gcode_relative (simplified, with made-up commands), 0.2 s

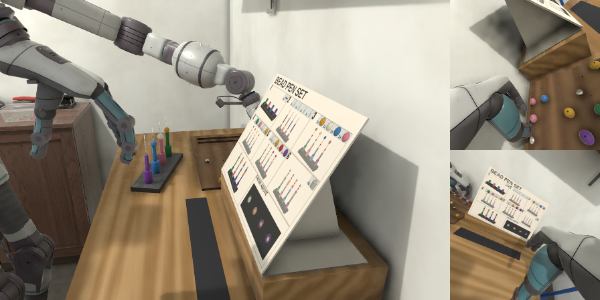R 488 -348 288, 0 0 -100, 100 0 0, 119, tips 21 -14 152, 30 130 154, 6 130 155. L 850 218 56, 16 13 -98, -63 77 0, 18, tips 21 -31 154, 23 -85 155, 9 -54 93. Base. Camera 720 -845 482, -1 93 -37, 100 1 -1

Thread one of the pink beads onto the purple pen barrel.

T2 G91 G1 X0.1 Y-0.4 Z-0.4
